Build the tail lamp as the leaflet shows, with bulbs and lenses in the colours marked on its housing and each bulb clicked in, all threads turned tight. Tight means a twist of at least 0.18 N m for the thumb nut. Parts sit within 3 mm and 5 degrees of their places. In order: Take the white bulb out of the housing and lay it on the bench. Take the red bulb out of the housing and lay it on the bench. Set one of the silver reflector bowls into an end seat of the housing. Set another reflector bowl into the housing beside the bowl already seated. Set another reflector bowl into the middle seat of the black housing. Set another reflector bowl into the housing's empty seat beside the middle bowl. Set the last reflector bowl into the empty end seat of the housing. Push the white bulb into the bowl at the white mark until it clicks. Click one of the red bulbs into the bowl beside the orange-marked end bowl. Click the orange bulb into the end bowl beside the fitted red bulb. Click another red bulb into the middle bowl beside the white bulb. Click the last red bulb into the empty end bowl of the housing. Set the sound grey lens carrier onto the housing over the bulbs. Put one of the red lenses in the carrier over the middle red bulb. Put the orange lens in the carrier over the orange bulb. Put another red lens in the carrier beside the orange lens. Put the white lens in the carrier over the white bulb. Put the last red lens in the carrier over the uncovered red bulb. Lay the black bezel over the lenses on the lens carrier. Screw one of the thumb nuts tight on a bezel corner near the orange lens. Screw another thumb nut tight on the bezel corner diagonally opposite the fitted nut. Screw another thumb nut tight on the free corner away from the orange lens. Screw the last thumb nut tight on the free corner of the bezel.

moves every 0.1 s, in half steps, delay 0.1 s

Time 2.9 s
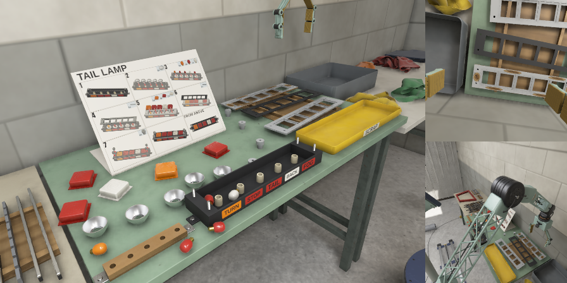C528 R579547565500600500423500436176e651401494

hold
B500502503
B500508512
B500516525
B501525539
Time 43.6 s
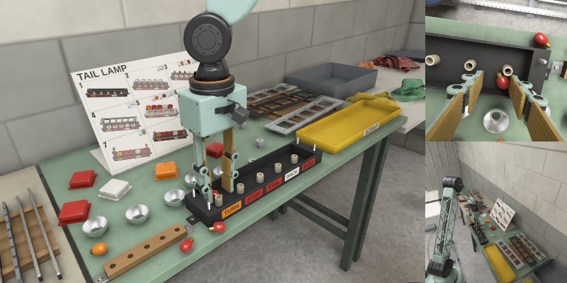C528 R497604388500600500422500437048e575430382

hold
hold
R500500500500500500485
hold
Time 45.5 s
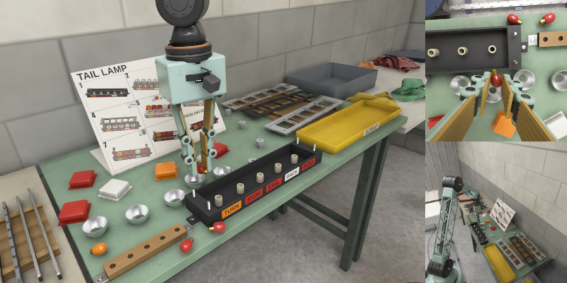C528 R484588392501600499408501460022e575430384

R428506522501538502500
R430506520502538503500
R431516522501538504500
R437540520501536504500
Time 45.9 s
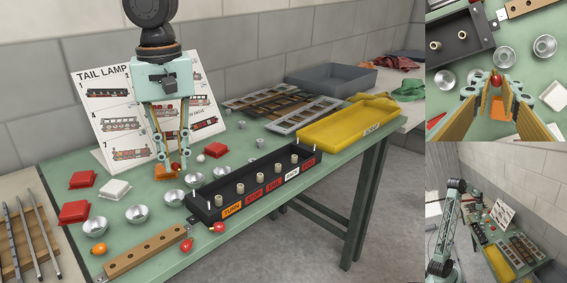C528 R469590396501600500401501487022e565438386

R443560518501532504500
R463568511501520504500
R484558505
R497540500
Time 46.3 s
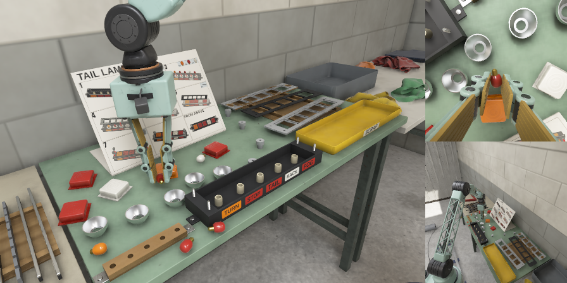C528 R461602399501600500400501502022e555447388

R502524499501500502500
hold
R500504500
hold
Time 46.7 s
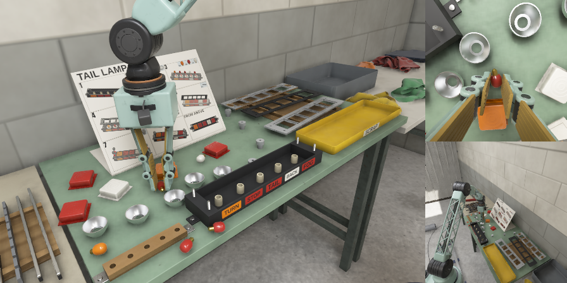C528 R461605399500600500400500502022e554448388

hold
R500500500500500500516
hold
hold
hold
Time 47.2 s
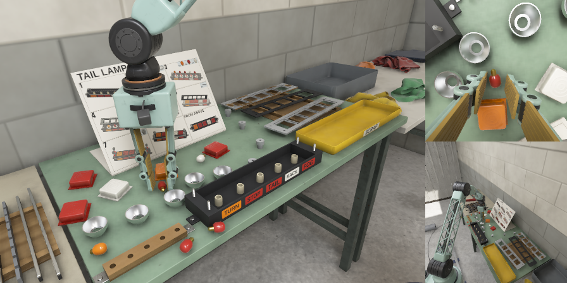C528 R461605399500600500400500502038e554448388

R500496500
R500474500
R499450498500502500500
R493434490500510500500
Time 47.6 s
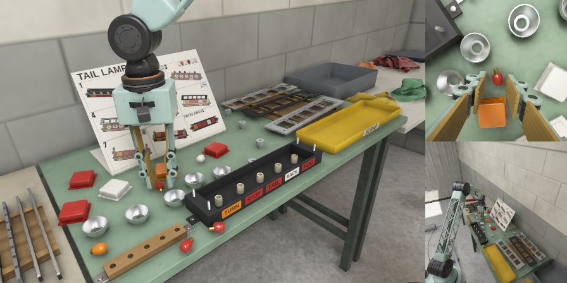C528 R461600398500600500400500503038e556446388

R486436481500518500506
R477456470500528500500
R472476466500534500510
R469494463499536498500
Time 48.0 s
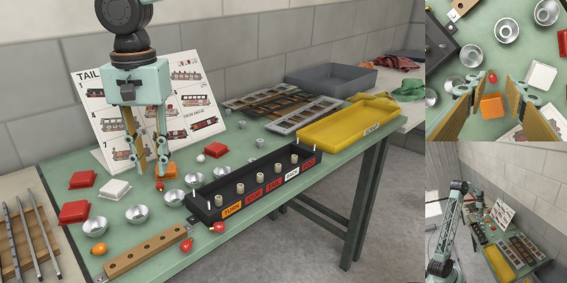C528 R457590393500600500402499521048e558444385

R468498461499536498504
R468502461500538500500
R468502461500538500504
R471500462498536501500
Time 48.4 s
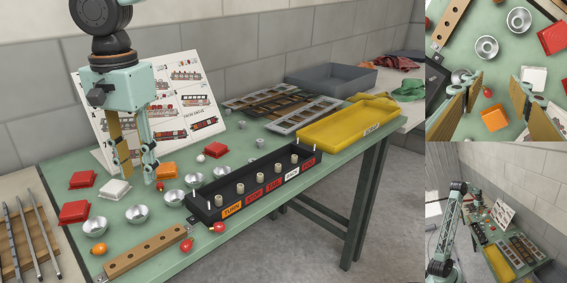C528 R451590385501600500412501547056e553449380

R469500463500536503504
R471500462500536503500
R470500460500536503505
R469502463498536501500
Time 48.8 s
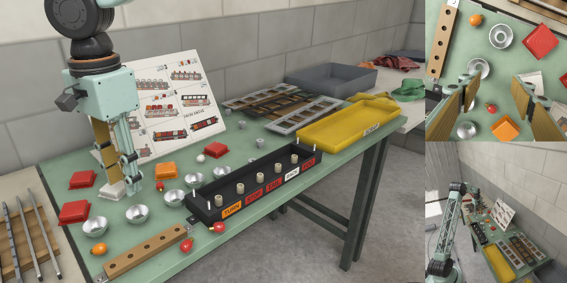C528 R445590377500600500427500568065e550452376

R469500463498538501503
R469502463500538500500
R471500462500536500504
R468504461500536503500
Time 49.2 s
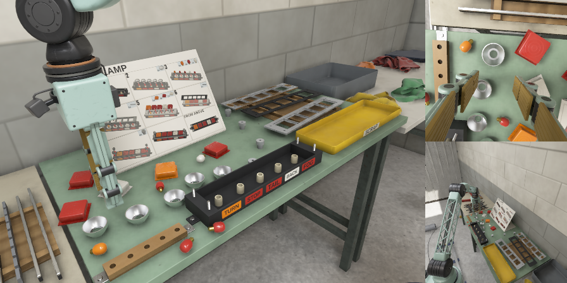C528 R438590369501600500448500586072e546457372

R471508465500534503500
R477520470498528501500
R483534480498518501500
R491530492498508501500
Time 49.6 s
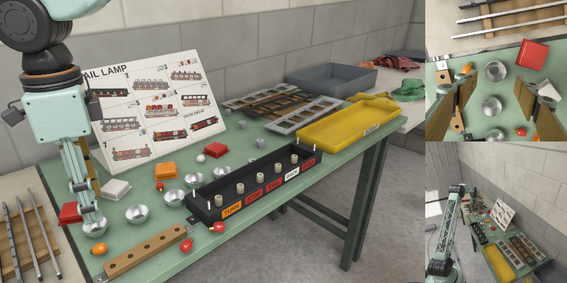C528 R433595363501600500468500595072e541463368

R498508497500502503503
R500498500500500503503
R501500502498500501503
hold
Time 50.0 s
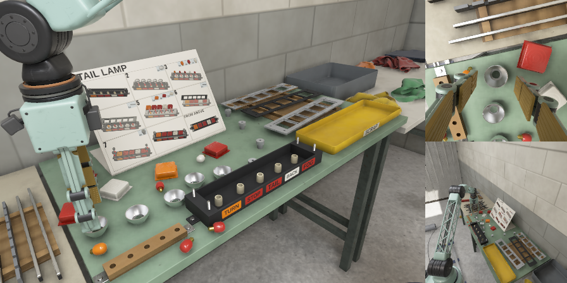C528 R433595363500600500468500595075e541463368

R501500502500500500500
hold
hold
hold
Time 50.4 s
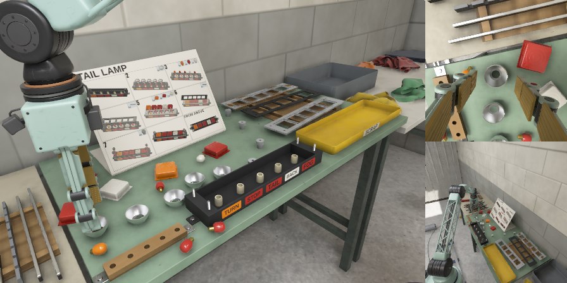C528 R433595363500600500468500595075e541463368

R500478500500492500500
R500460500500484500500
R500462500500474500500
R497486500500466500500
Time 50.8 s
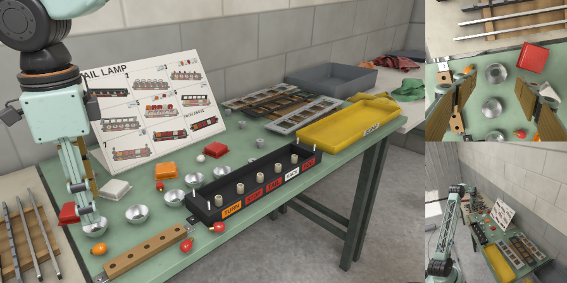C528 R433589363499600500458500591075e543461369

R497502500502460499500
R499500498500460500500
R500500497500462500500
R500500500500462500500
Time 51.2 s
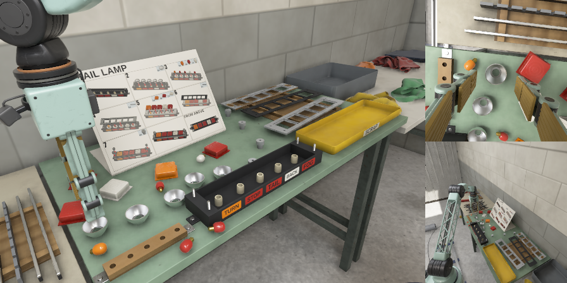C528 R433589362500600500434500576075e543461368

R499504498500460500500
R499508498500462500500
R499524498500472500500
R500538500500480500500
